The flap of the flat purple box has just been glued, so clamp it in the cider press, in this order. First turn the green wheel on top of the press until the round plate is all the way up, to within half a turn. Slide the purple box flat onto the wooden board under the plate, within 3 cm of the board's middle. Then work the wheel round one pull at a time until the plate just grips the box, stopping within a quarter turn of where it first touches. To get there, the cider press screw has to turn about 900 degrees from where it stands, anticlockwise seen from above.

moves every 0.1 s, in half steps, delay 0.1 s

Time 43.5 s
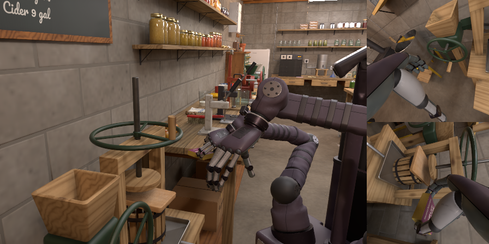C514 R527619562449576540429489430070t516501639i523586640m507586641r491535558l477535552e654613586 L533584425500600500589500546114t515524637i521391641m504391641r487390636l472389618e643555408

R494522408500450503500e510450472
R488526406499450504500e504432465
R482532404499450504500e486436479
R474540403499450504500e462438493
R466548401499450504500e437444509
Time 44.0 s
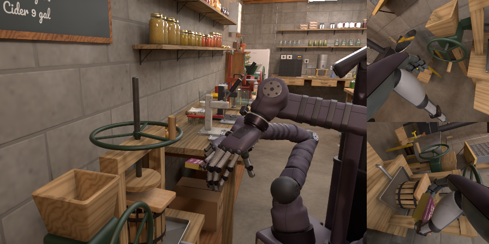C514 R525624540435574517462489408070t516501639i523586640m507586641r491535558l477535552e653605584 L533584425500600500589500546114t515524637i521391641m504391641r487390636l472389618e643556408

R457556400499452504500e410450523
R450560402501454506500
R455556416502462504500
R462546435500472503500t501511500i499497500r500501500l500501500
R477528461
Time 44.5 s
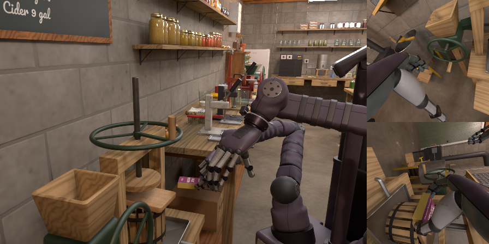C514 R516635519431572495495488401070t516501639i523586640m507586641r491535558l477535552e635596588 L533584425500600500589500546114t515524637i521391641m504391641r487390636l472389618e643555408

R489512481500492500500
hold
hold
hold
hold
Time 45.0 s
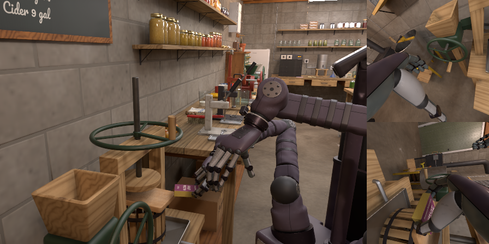C514 R513639514432572490502489401070t517501640i523586640m507586641r491536558l477536552e627594590 L533584425500600500589500546114t515524637i521391641m504391641r487390636l472389618e643555408

hold
R501498498t499510500
R498500499
hold
hold
R501498498
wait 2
R481498498500500503500
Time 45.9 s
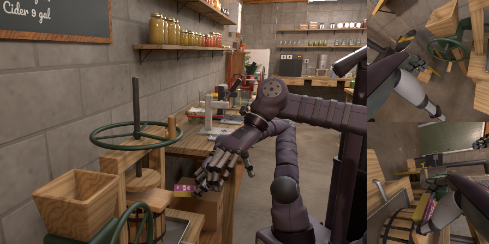C514 R512639514432572490502489401070t516501639i523586640m507586641r491536558l477536552e627594590 L533584425500600500589500546114t515524637i521391641m504391641r487390636l472389618e643555408

R460496496499500504500
R437496496501500506500
R427496496501500506500
R421496496501500506500t498510500
R423498495501502506500
